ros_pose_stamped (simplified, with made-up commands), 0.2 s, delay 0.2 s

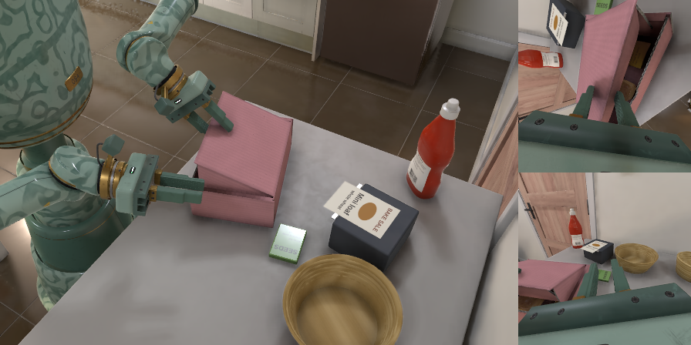R 455 -198 177, 98 16 -16, 19 -96 22, 24. L 438 4 132, 66 -1 -75, -75 -1 -66, 38. Base. Camera 662 -670 781, -14 66 -74, 98 21 0
right_pose: {position: {x: 0.4555, y: -0.1985, z: 0.1770}, orientation: {x: 0.746, y: 0.145, z: 0.650, w: 0.020}}
right_gripper: {position: 0.0241}
left_pose: {position: {x: 0.4383, y: 0.0038, z: 0.1321}, orientation: {x: -0.664, y: 0.659, z: -0.252, w: 0.246}}
left_gripper: {position: 0.0377}
base: {forward: 0.0000, left: 0.0000, turn_left: 0.000}

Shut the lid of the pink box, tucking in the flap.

right_pose: {position: {x: 0.4873, y: -0.1812, z: 0.1838}, orientation: {x: 0.767, y: 0.255, z: 0.583, w: 0.082}}
right_gripper: {position: 0.0301}
left_pose: {position: {x: 0.4250, y: 0.0106, z: 0.1210}, orientation: {x: -0.673, y: 0.678, z: -0.211, w: 0.207}}
left_gripper: {position: 0.0747}
base: {forward: -0.0001, left: -0.0001, turn_left: 0.000}
